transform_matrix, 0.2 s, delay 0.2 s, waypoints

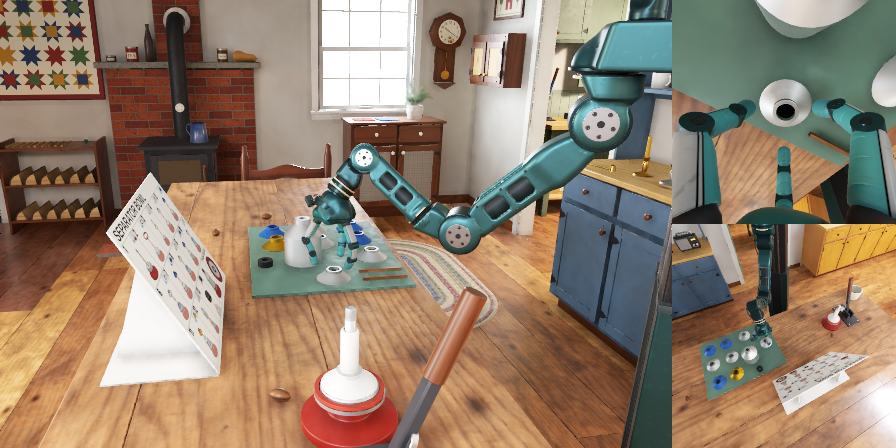R 590 113 64, -1 1 -100, -76 -65 0, 76, tips 0 -46 152, 40 23 153, -40 23 152. Base. Camera 15 1136 525, 46 -83 -31, -87 -49 0
matrix: 0.652 -0.758 -0.007 0.590 -0.758 -0.652 0.006 0.113 -0.009 0.001 -1.000 0.064; gripper: 0.076; thumb: 0.000 -0.046 0.152; index: 0.040 0.023 0.153; middle: -0.040 0.023 0.152
base: 0.000 0.000 0.000

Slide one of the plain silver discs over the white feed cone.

matrix: 0.649 -0.761 -0.001 0.592 -0.761 -0.649 0.002 0.109 -0.002 -0.001 -1.000 0.063; index: 0.041 0.023 0.152
base: 0.000 0.000 -0.001
